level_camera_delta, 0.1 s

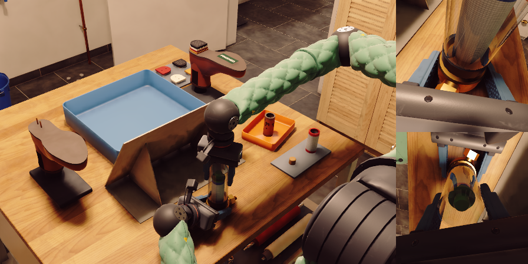R 62 868 942, 0 100 0, -94 0 34, 56. L 61 972 940, 60 42 68, 75 0 -67, 68. Camera 993, 0 60 80, 100 -1 0

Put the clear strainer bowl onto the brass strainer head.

R500501500500558500490 L500501500500500501490
